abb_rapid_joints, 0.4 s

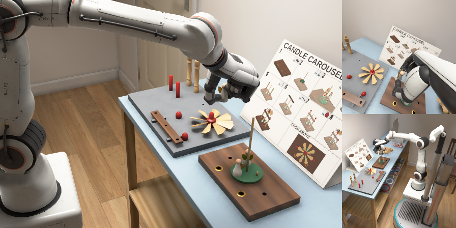R joints 22 1 101 19 61 -56, 614 -71 1027, 0 24 -97, 99 11 2, 9, tips 24 44 154, 26 84 157, 9 64 89, -15 61 80, -31 59 73. Torso joints 378. Base. Camera 129 -967 1609, 29 80 -53, 94 -34 0
MoveAbsJ [21.6,1.3,101.0,18.8,61.4,-55.6], vmax, fine, tool0;
g_MoveTo 8.5;
Set_thumb [24.5,44.4,154.0];
Set_index [25.5,84.2,156.5];
Set_middle [9.2,64.3,88.6];
Set_ring [-14.6,60.9,79.7];
Set_little [-30.9,59.0,72.5];
Set_torso [378.1];
Set_base [0.0,0.0,0.0];

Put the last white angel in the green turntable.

MoveAbsJ [29.7,17.8,77.1,14.2,86.8,-81.4], vmax, fine, tool0;
g_MoveTo 0.0;
Set_thumb [25.6,50.0,152.1];
Set_index [26.5,78.7,154.2];
Set_middle [9.3,63.5,89.2];
Set_ring [-15.0,61.4,79.2];
Set_little [-30.2,58.9,72.6];
Set_base [-0.1,-0.1,0.0];
